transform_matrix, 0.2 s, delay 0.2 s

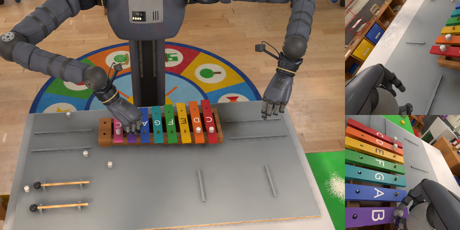R 513 -65 78, 0 0 -100, 49 87 0, 5, tips 15 32 124, 16 60 125, 6 43 72, -10 40 64, -21 39 58. L 522 375 140, 0 0 -100, -84 55 0, 14, tips 15 -27 124, 15 -68 126, 6 -43 74, -10 -40 66, -22 -39 59. Camera 1476 -10 1104, -70 6 -71, 7 100 1
right matrix: -0.874 0.486 -0.004 0.513 0.486 0.874 -0.003 -0.065 0.003 -0.005 -1.000 0.078; gripper: 0.005; thumb: 0.015 0.032 0.124; index: 0.016 0.060 0.125; middle: 0.006 0.043 0.072; ring: -0.010 0.040 0.064; little: -0.021 0.039 0.058
left matrix: -0.550 -0.835 -0.003 0.522 -0.835 0.550 0.002 0.375 0.000 0.003 -1.000 0.140; gripper: 0.014; thumb: 0.015 -0.027 0.124; index: 0.015 -0.068 0.126; middle: 0.006 -0.043 0.074; ring: -0.010 -0.040 0.066; little: -0.022 -0.039 0.059

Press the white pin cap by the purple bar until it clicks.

right matrix: -0.874 0.486 -0.003 0.514 0.486 0.874 -0.002 -0.067 0.001 -0.004 -1.000 0.085; gripper: 0.000; thumb: 0.015 0.035 0.124; index: 0.016 0.058 0.125; middle: 0.006 0.043 0.071; ring: -0.010 0.041 0.063; little: -0.021 0.039 0.057
left little: -0.021 -0.039 0.059
